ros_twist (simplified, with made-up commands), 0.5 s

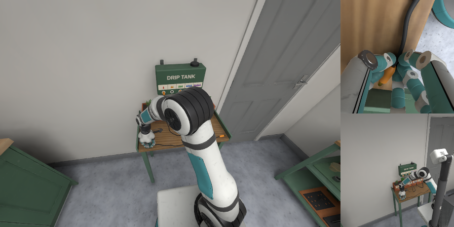R 473 271 20, -5 4 -100, -76 64 6, 8, tips 0 -17 148, 16 -5 148, 6 5 150, -6 10 152, -26 -10 147. Base. Camera 24 177 731, 72 -10 -68, -14 -99 0

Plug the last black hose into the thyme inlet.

twist: {linear: {x: -0.001, y: -0.001, z: 0.037}, angular: {x: 0.00, y: 0.00, z: 0.00}}
gripper: {position: 0.000}
thumb: {thumb_x: 0.000, thumb_y: 0.009, thumb_z: -0.004}
index: {index_x: -0.014, index_y: 0.005, index_z: -0.008}
middle: {middle_x: -0.005, middle_y: -0.007, middle_z: -0.007}
ring: {ring_x: 0.011, ring_y: -0.016, ring_z: -0.007}
little: {little_x: 0.014, little_y: 0.005, little_z: -0.007}
cmd_vel: {linear: {x: 0.000, y: 0.000}, angular: {z: 0.000}}
